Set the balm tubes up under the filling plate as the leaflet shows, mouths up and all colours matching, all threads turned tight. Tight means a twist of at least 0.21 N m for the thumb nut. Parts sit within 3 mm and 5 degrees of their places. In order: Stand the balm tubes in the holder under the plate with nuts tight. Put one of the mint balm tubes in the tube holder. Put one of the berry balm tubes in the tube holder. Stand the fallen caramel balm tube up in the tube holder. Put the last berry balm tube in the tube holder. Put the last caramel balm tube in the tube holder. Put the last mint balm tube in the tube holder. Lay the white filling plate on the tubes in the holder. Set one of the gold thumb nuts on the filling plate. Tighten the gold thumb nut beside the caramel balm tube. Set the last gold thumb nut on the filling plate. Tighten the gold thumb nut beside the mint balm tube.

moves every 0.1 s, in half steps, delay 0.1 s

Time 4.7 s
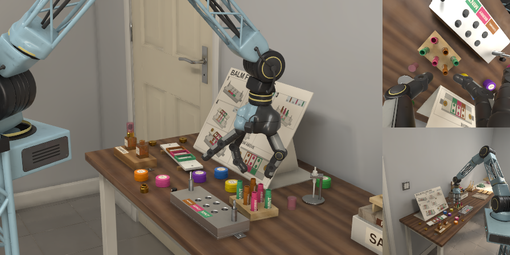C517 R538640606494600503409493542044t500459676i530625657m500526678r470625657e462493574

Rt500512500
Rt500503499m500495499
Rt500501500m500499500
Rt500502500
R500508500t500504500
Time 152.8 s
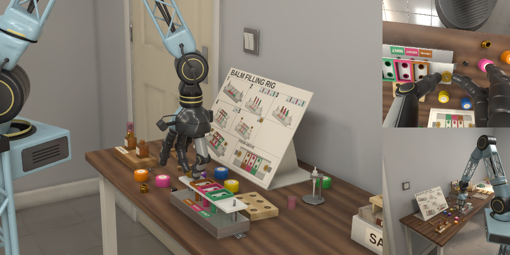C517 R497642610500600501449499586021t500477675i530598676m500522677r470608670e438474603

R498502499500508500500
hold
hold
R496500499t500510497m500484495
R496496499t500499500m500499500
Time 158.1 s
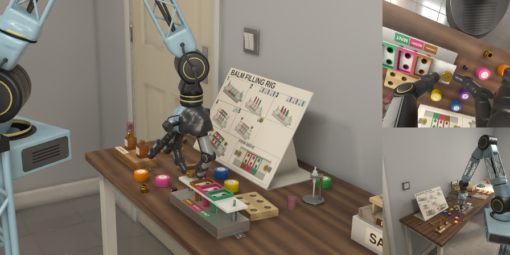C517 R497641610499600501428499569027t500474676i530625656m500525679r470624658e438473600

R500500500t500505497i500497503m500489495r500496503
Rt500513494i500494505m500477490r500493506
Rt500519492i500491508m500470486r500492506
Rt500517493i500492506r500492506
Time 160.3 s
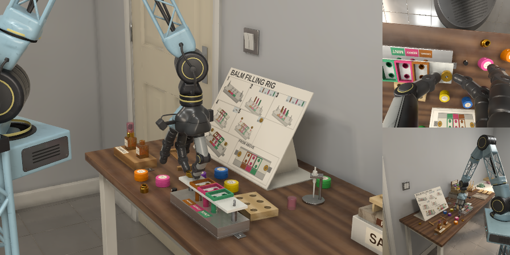C517 R497641610500600501449499586026t500475675i530601674m500525678r470598676e437473603

Rt500494501i500514491m500504500r500520486
R500498500i500514489r500516488
R500482500i500511492r500513490
R501468504i500505496r500507494
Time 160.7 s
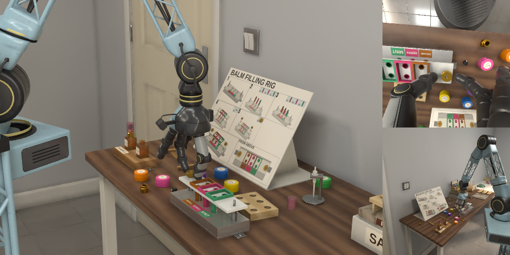C517 R497641610500600501449499586039t500468676i530618663m500531678r470617663e437473603

R508476529i500505496
R519496562i500503497r500502498
R529516592
R529526607i500502498e538528563
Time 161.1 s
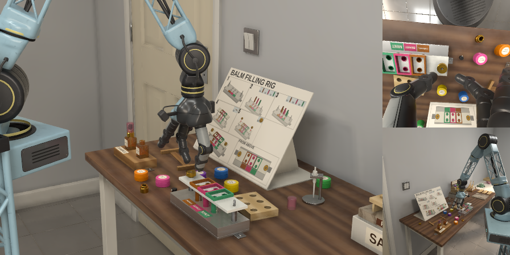C517 R500638619500600501449499586040t500468676i530622659m500531678r470624657e437474608

R524528616i500504496
R518526622
R506522621
R494518621
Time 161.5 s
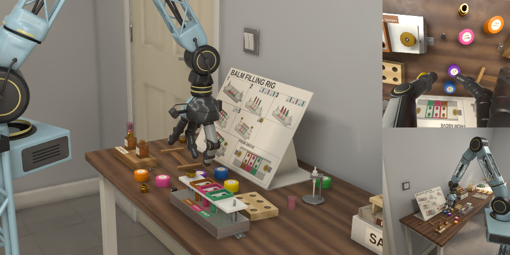C517 R504643641499600500449499586040t500468676i530622660m500531678r470624657e442479619

R483514622i500505496
R479512623502502499500
R477512620502518499500i500502498
R477512620502534501500
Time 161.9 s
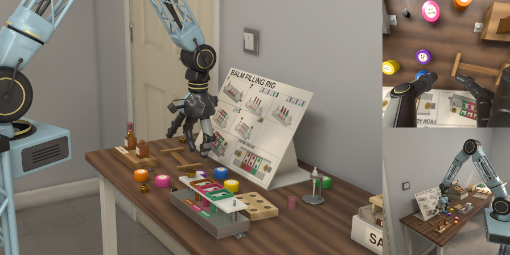C517 R501647671500600501451499587040t500468676i530625657m500531678r470624657e442484638

R477512620504540501500
R477510620504542499500
R478510619504542499500e471528579
R477512620504542499500
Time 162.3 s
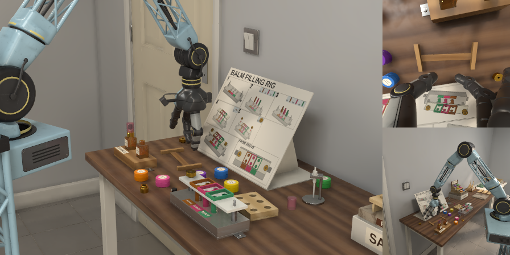C517 R497649697500600502480498598040t500468676i530625657m500531678r470624657e438490655

R478512619504542499500
R480510611502540499500
R483508595502534501500
R486508577504528501500
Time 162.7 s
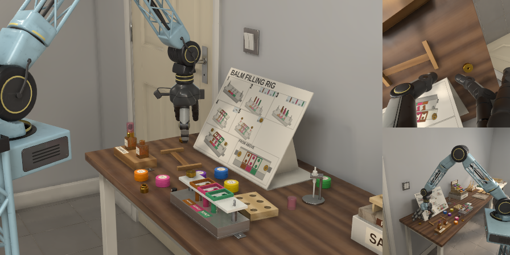C517 R492651722501600503511496599040t500468676i530625657m500531678r470624657e431498670

R491506552502518499500
R495502532502510499500
R496500515
R499500502502502501500
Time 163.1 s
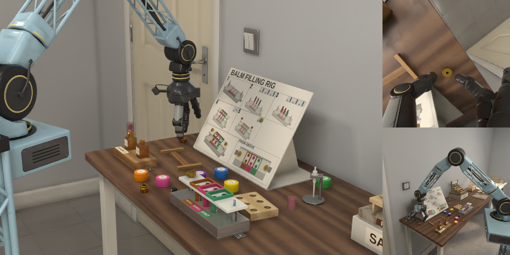C517 R490653732502600504524495597040t500468676i530625657m500531678r470624657e429501675

hold
hold
hold
hold
R502506499
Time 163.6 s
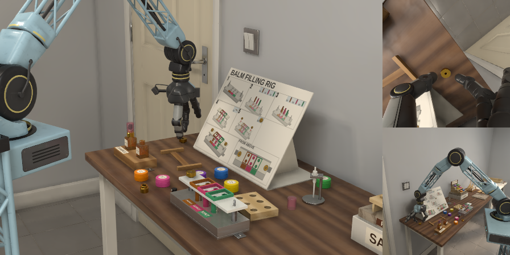C517 R490653732502600505524495597040t500468676i530625657m500531678r470624657e429501675

R503512497500498500500
R502520499
R501524498
R500522500
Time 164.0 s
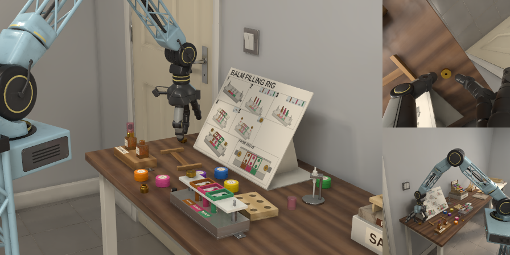C517 R491656732501600505523495597040t500468676i530625657m500531678r470624657e431503676

R500516500t500502500m500499500
R500508500t500505500m500495500
R500504500t500508500m500492500
Rt500510500m500489500
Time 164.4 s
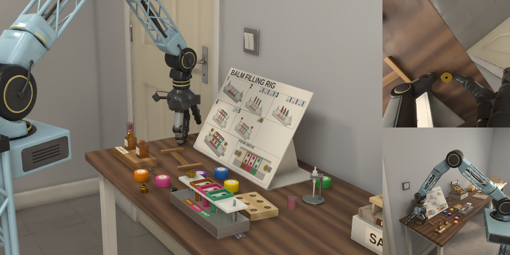C517 R491659732501600505523495597034t500470676i530625657m500528678r470624657e432504676

Rt500503499i500499501m500496499r500499501
Rt500504498i500495505m500493497r500496504
Rt500507497i500493506m500489495r500493506
Ri500493506r500492506
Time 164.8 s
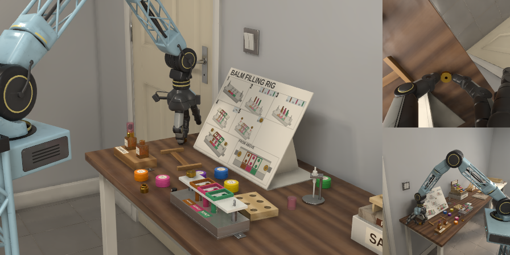C517 R491659732501600505523495597024t500475675i530623658m500522677r470623658e432504677

Rt500508498i500492506m500490497r500492506
R501496498i500492506r500492506
R501482498i500492506r500492505
R499468496i500492505r500492505
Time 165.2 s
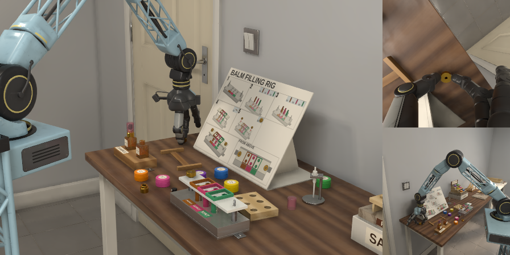C517 R491659732501600505523495597022t500476675i530613666m500522677r470613666e432504676

R491466472m500489497r500492505
R483472443r500492505
R475472414i500495503r500492505
R467468392i500494503r500493503e476438439
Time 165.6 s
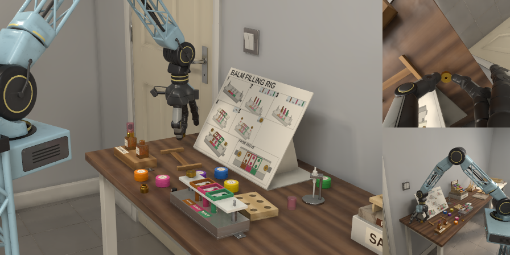C517 R489653726502600505523495597022t500476675i530605671m500522677r470603672e429498671

R466468382500502500500
R471468379
R480470377i500496502m500489496r500498501
R490472376
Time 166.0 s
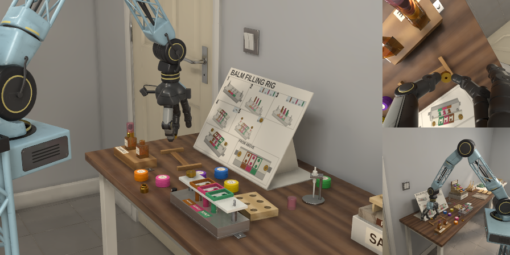C517 R482646702502600506524494597022t500476675i530599674m500522677r470596675e425484656

R503476376
R516480375
R528482375
R538484378
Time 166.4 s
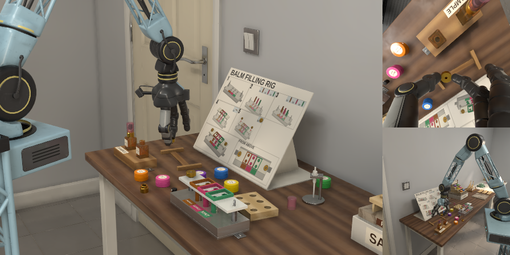C517 R482640671502600506524494597022t500476675i530596676m500522677r470595676e425474635

R544486379
R546488380500502500500e515492450
R544488379e514494452
R545488382
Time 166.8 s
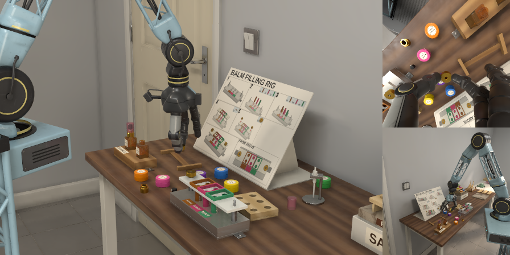C517 R492637645502600507525493597022t500476675i530596676m500522677r470595676e428472622

R547488382
R547488382
R544488379498502499500
R544488379
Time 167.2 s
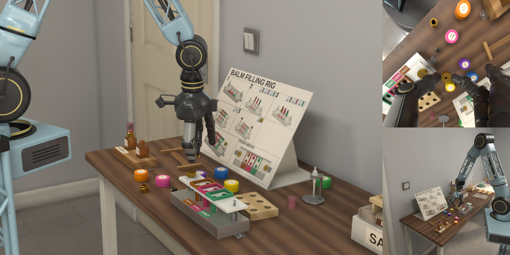C517 R501635619502600507525493597022t500476675i530596676m500522677r470595676e433472611

R545486382
R545486382
R545488382
R545488382
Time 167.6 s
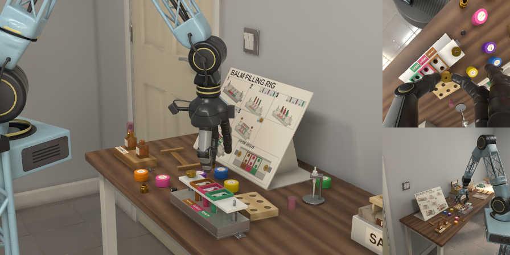C517 R510632597502600507526493596022t500476675i530596676m500522677r470595676e436473603

R543488388
R539492397500502500500
R531510417
R523526442e535522481
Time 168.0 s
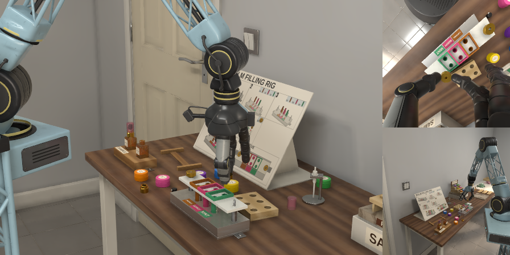C517 R519630572501600507526493596022t500476675i530596676m500522677r470595676e443476594

R510532472e529520494
R503526490
R501516498
hold
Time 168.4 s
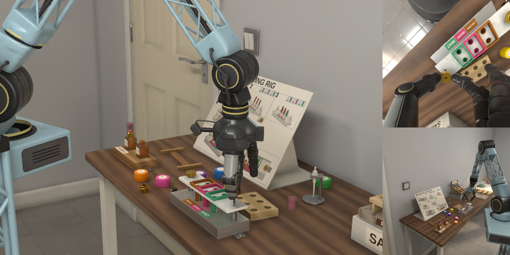C517 R522636564501600507526493596022t500476675i530596676m500522677r470594676e450481590

hold
R498498501
hold
hold
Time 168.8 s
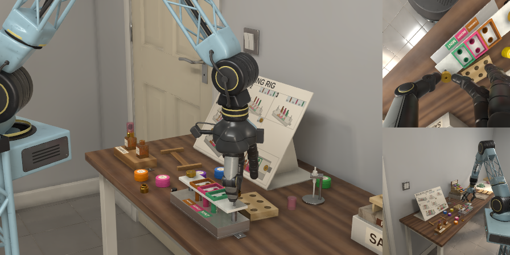C517 R522636564502600507526493596022t500476675i530596676m500522677r470594676e450481590

R498504499
R498508501
R498508501
R500506500
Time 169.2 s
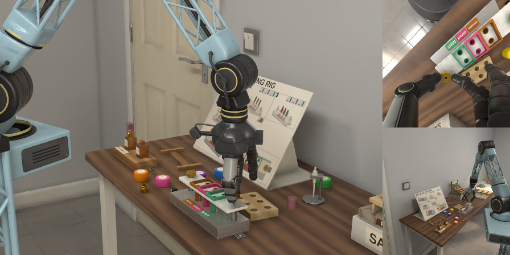C517 R521638564502600507526493596022t500476675i530596676m500522677r470594676e451481590

R500506500
R500506500
R500506500
R500504500
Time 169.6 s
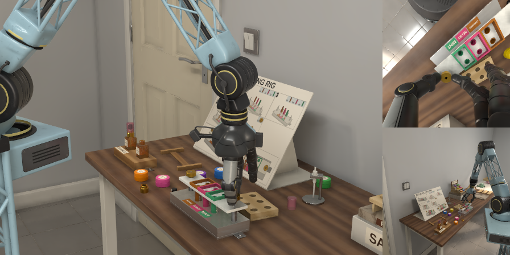C517 R521639564502600507526493596022t500476675i530596676m500522677r470594676e452482590

R500502500
hold
hold
R500504500
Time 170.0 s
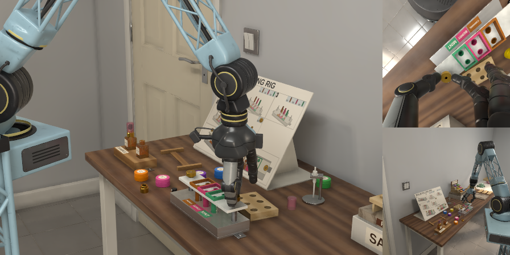C517 R521639564502600507526493596022t500476675i530596676m500522677r470594676e452482590

R500508500
R500508500
R500506500500502500500
R498502499500518500500
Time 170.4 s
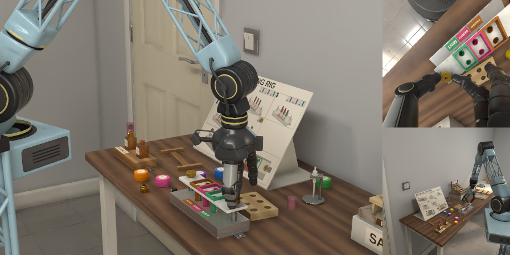C517 R522641564502600507527493596022t500477675i530596676m500522677r470594676e453483590

R498500501501536498500
R498500501500560500500
R498500501500580500500
R499502502500590500500
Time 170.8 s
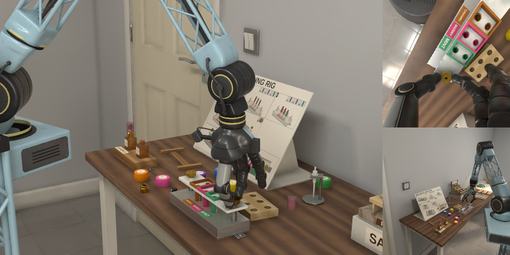C517 R522641564504600506557493582022t500477675i530596676m500522677r470594676e453483592

R498500499500592500500
R498502499500594500500e508508559
R500502500500596500500
R500500500500594500500
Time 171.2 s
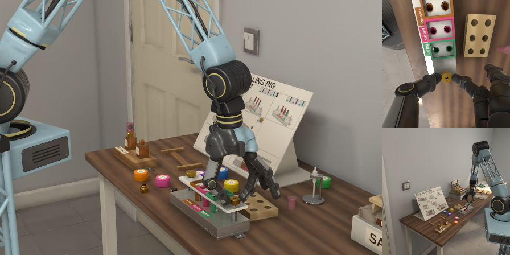C517 R521641564507600502597493525022t500477675i530596676m500523677r470594676e454484603

R500502500500592500500
R498502499500592500500
R498502499500590500500e515526569
R498502499500590500500
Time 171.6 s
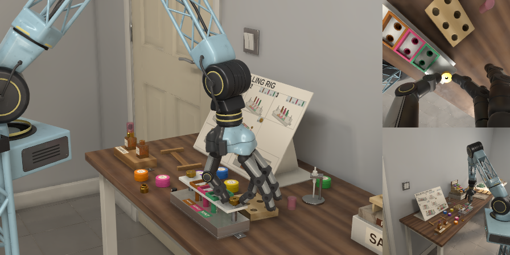C517 R522641565507600497590493457022t500477675i530596676m500523677r470594676e456487616

R498502499500590500500
R499502498500590500500
R499502498500592500500
R499502498499592502500e522550567
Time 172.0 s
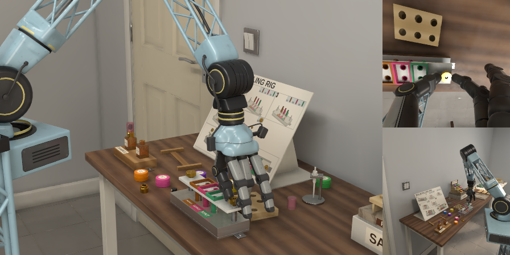C517 R522641565504600494542493410022t500477675i530596676m500522677r470594676e459494630

R497502497499590502500
R497502497500590500500
R497502497500590500500e523552549
R496502499500590500500
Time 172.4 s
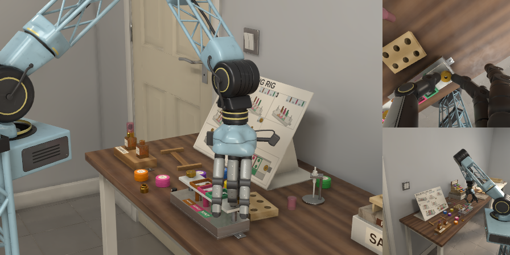C517 R522641564499600493475493403022t500475675i530596676m500521677r470594676e463504643

R496504499500592500500
R497502497502592501500e524554532
R497504497501590502500
R496504499501590502500i500499500m500492497
